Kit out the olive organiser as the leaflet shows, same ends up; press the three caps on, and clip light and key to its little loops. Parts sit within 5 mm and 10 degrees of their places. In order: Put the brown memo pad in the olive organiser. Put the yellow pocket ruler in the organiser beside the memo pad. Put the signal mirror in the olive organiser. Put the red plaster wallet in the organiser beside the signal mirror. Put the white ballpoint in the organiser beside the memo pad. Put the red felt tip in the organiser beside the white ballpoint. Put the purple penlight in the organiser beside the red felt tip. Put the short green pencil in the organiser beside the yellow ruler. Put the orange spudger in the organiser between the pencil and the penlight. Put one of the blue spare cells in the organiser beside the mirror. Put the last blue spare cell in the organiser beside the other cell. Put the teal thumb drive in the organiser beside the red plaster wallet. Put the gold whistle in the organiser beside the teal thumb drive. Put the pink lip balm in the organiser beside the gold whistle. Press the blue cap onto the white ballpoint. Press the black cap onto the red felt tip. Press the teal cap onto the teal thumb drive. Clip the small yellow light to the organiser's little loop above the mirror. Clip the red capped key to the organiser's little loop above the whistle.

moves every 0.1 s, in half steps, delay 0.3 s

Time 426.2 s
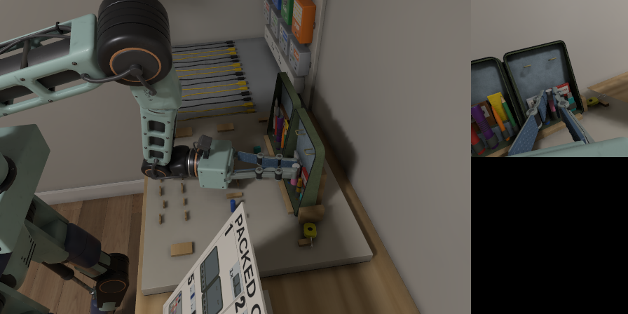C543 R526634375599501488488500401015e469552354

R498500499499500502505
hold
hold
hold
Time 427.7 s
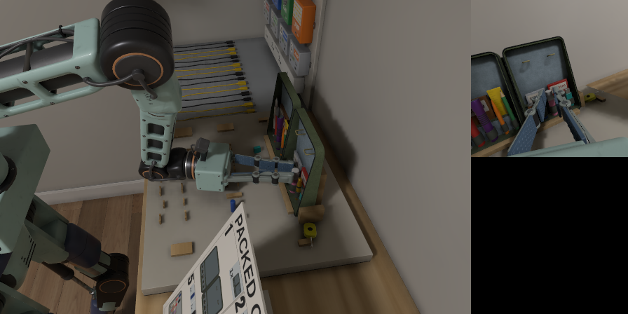C543 R523635375599502488488500401020e469553354

R500500500
hold
hold
R501500498
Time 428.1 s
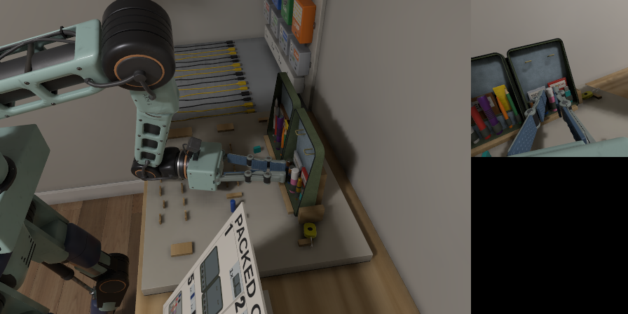C543 R520635375599502488488500401020e470553354

R505500496 B498502500
R509500494 B497503500
R509500494 B495505500
R511500491 B494506500
R515500489 B493507500
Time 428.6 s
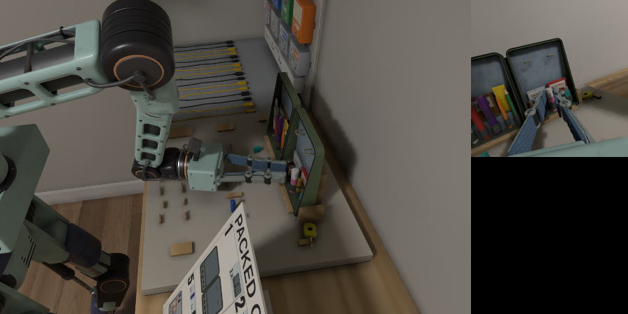C543 R520635375599502488488500401020e469553354

R516500487 B493507500
R519500487e498492496 B492508500
R520500485e498492496 B491509500
R521498483 B490510500
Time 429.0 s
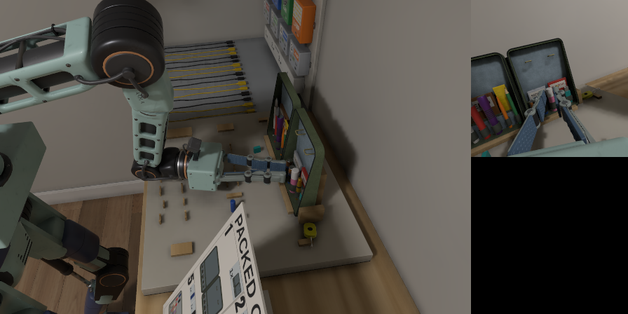C543 R520635375599502488488500401020e466553355

R523500482 B489511500
R525500481 B489511500
R525500481 B489511500
R525500481 B489511500
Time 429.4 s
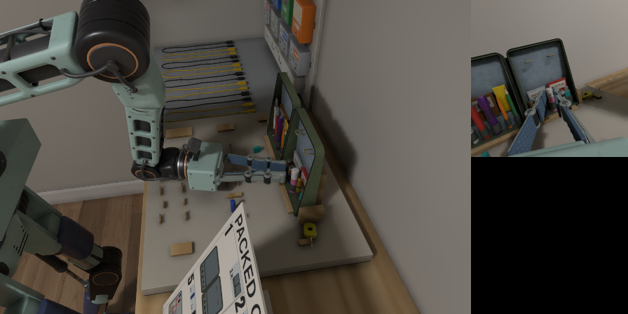C543 R520635375599502488488500401020e462551356

R525500481 B488512500
R524498483 B488512500
R523500482 B489511500
R523500482 B490510500
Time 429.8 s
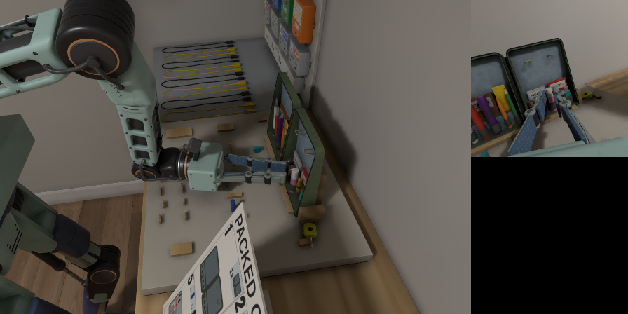C543 R520635375599502488488500401020e456550358

R523500482 B490510500
R520500485 B491509500
R518500488 B492508500
R516500487 B493507500
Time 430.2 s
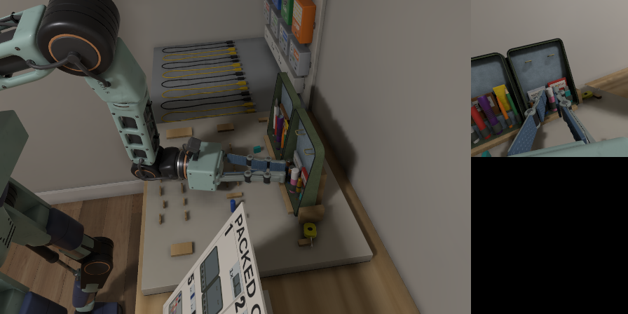C543 R520635375599502488488500401020e449549360

R512500489 B493507500
R511500491 B494506500
R509500494 B496504500
R506500495 B497502500
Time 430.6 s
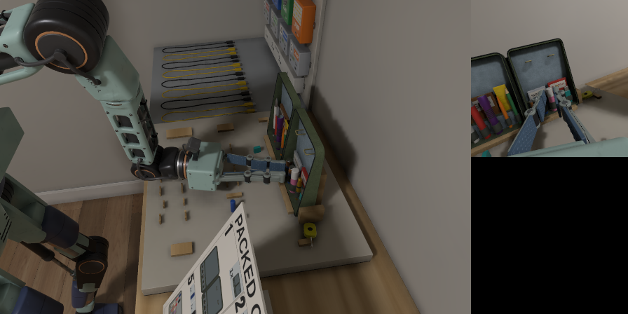C543 R520635375599502488488500401020e446549361

R504500498 B498501500
hold
hold
hold
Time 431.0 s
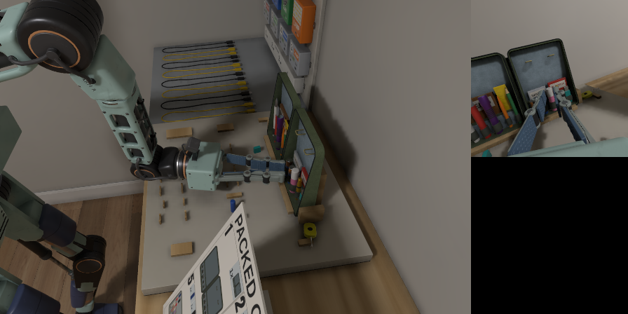C543 R519635375599502488488500401020e443549361

hold
R474496492500510503500e497498476
R447494482501520508503e494498457
R424498469505530513500e492492463
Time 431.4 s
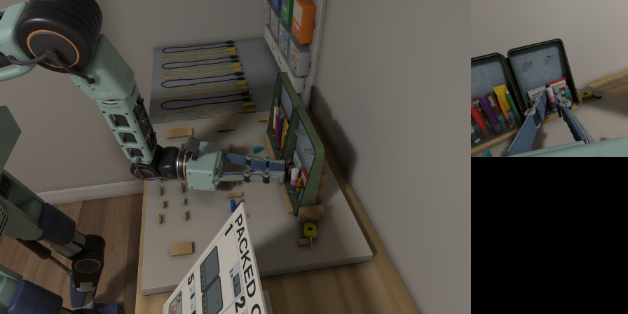C543 R519635375599502488488500401020e443549361

R413504464507534517500
R415506465507532525500
R425508467508526527500
R450512477506518519500
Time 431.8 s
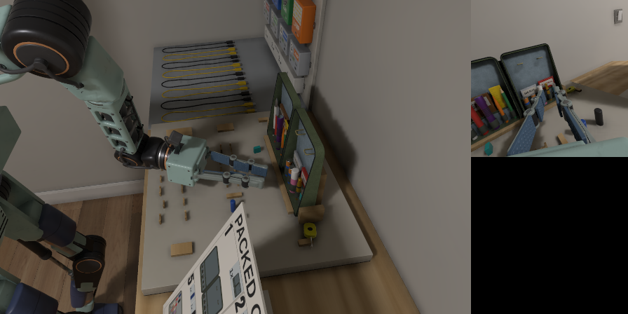C543 R504635370594513469468501405023e441547354

R475516487503510510500
R491514496501504506500
R498508499
hold
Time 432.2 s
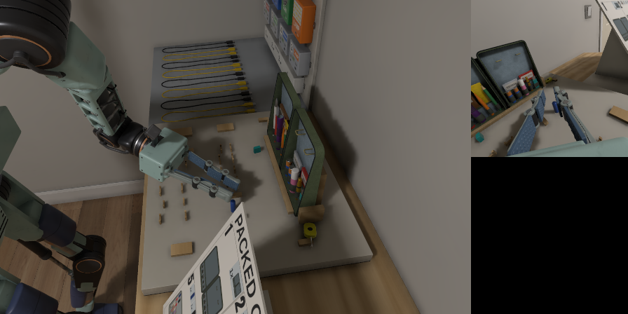C543 R493637365587527458456500410023e439542351

hold
R500500500
hold
R500502500
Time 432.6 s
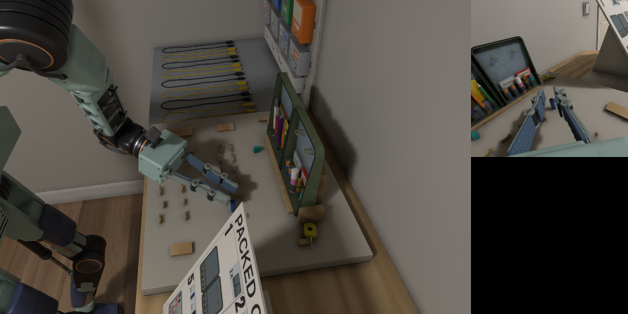C543 R492638365586528457455499411023e439543350

R501510498500496500500
R504520498500494500500
R504524498
R503522500501498498500
R500522500
R498520499
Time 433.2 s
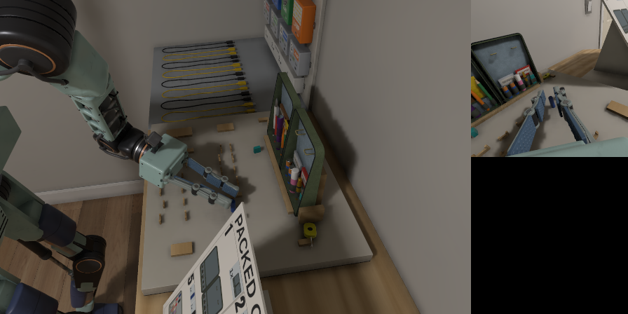C543 R493641365587528459458499409023e440545350

R500514500
hold
R500500500
R500500500500500503484
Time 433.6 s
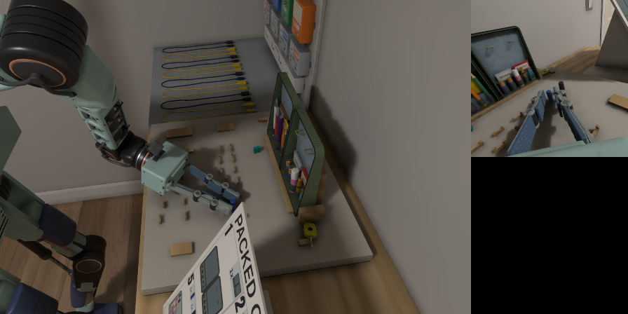C543 R493646364587528460458500409023e441550350

hold
R500500500500500500500
hold
hold
